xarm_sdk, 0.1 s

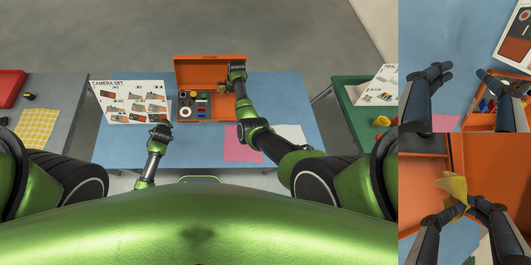R 729 -182 157, 61 0 -79, 79 4 61, 0, tips 0 -6 142, 12 7 145, -12 7 145. L 415 179 112, 14 -1 -99, 97 19 14, 43, tips 0 31 146, 12 -29 147, -12 -30 147. Base. Head 0 69. Camera 90 0 953, 36 0 -93, 0 -100 0
right.set_servo_cartesian([728.6, -182.1, 156.5, 142.3, 1.2, 92.0])
right.set_gripper_position(0)
right.move_thumb(0.0, -6.4, 142.3)
right.move_index(11.5, 6.7, 145.1)
right.move_middle(-11.5, 7.4, 144.9)
left.set_servo_cartesian([415.4, 178.8, 111.8, 172.1, 1.8, 100.8])
left.set_gripper_position(290)
left.move_thumb(0.0, 30.6, 145.7)
left.move_index(11.5, -29.5, 146.7)
left.move_middle(-11.5, -29.6, 146.7)
base.move(0.0, 0.0, 0.0)
head.move(0.0, 68.7)

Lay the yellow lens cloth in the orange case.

right.set_servo_cartesian([724.6, -182.1, 159.5, 143.9, 6.6, 99.2])
right.move_thumb(0.0, -0.6, 139.7)
right.move_index(11.5, 1.4, 143.0)
right.move_middle(-11.5, 1.6, 142.2)
left.set_gripper_position(292)
left.move_thumb(0.0, 30.5, 145.7)
left.move_index(11.5, -29.6, 146.7)
left.move_middle(-11.5, -29.3, 146.7)
base.move(-0.1, 0.0, 0.0)
head.move(0.0, 68.6)
